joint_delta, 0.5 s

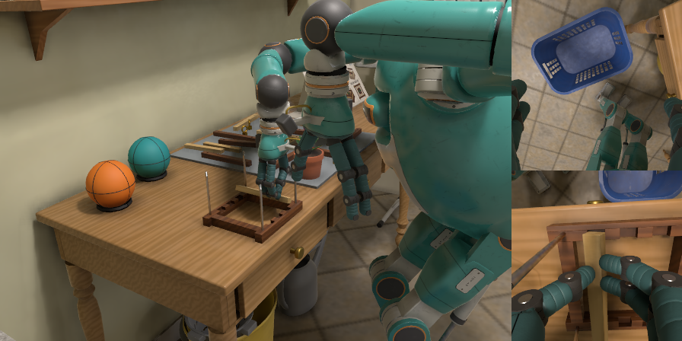R joints 109 21 -77 95 84 -88 36, 400 99 61, 0 -1 -100, 50 87 -1, 3, tips 0 -10 144, 12 10 144, -12 10 144. L joints 121 128 -85 131 -71 92 -27, 310 424 219, 0 0 -100, 56 -83 0, 126, tips 0 75 145, 12 -74 147, -12 -74 147. Torso joints 396. Base. Camera 359 1049 514, 8 -92 -39, -100 -7 -5

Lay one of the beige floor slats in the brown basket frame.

R490498492498490511499497t500511495i500494498m500494498 L500500501500501501500500 B500500500
